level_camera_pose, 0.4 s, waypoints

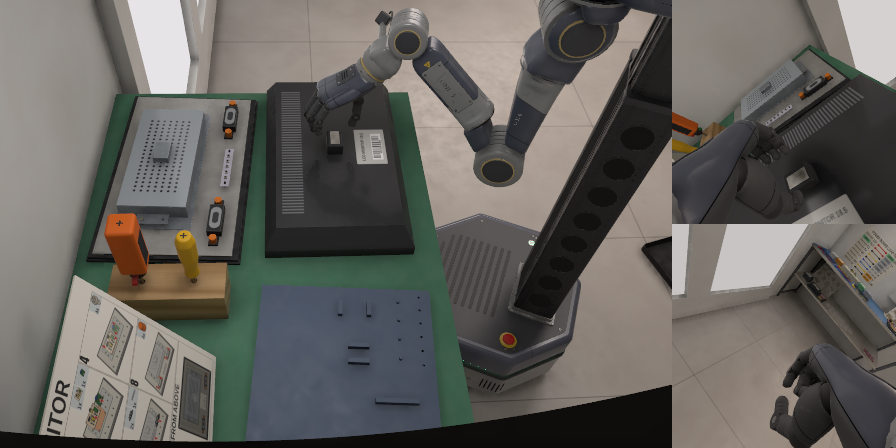R 280 858 1754, 0 100 0, -42 0 91, 4, tips 18 33 106, 18 61 108, 7 43 74, -10 40 66, -22 39 60. L 34 805 877, 0 100 0, 100 0 5, 50, tips 15 -15 125, 21 -79 125, 4 -80 125, -13 -80 122, -27 -82 109. Base. Camera 935, 3 79 61, 100 -4 0
R570715689500600500458500591004t500500500i500500500m500500500r500500500l500500500 L508701469500600500600500505050t500500500i500500500m500500500r500500500l500500500 B500500500

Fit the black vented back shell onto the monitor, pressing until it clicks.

R570714689 L508713469500600500600500506050m500501500
